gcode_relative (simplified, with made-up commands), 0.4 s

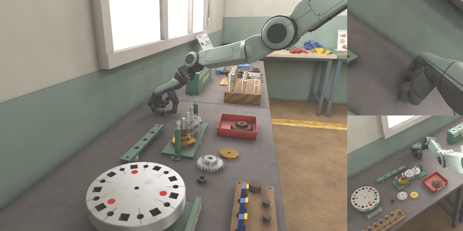R 800 -158 7, 2 9 -100, 100 7 2, 16, tips 23 31 128, 23 80 130, 8 53 89, -13 48 80. Base. Camera 417 767 395, 32 -87 -37, -94 -34 -1

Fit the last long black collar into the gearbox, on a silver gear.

G91 G1 X0.0 Y0.0 Z-1.2 A0.0 B0.0 C0.0 S9.6
M100 (thumb) -0.2 5.6 -0.2
M100 (index) -0.1 -4.0 0.6
